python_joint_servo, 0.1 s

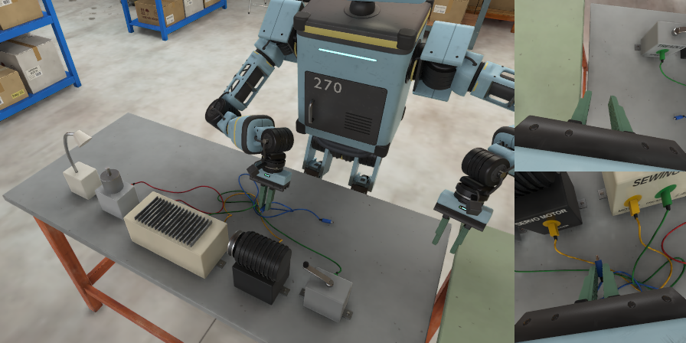R joints 55 23 -61 108 34 -100 66, 446 -87 99, 33 -1 -94, -2 -100 0, 11. L joints 72 83 -73 122 68 -61 32, 415 398 174, 41 -7 -91, -18 -98 -1, 32. Torso joints 509. Base. Camera 1132 284 911, -65 -38 -66, -49 87 -1
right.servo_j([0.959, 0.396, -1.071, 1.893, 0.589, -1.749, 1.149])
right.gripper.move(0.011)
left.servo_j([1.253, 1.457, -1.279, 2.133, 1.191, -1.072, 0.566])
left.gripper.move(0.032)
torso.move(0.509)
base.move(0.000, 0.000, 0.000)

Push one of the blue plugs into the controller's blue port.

right.servo_j([0.968, 0.492, -1.018, 1.876, 0.645, -1.691, 1.060])
right.gripper.move(0.000)
left.servo_j([1.254, 1.457, -1.278, 2.134, 1.191, -1.073, 0.566])
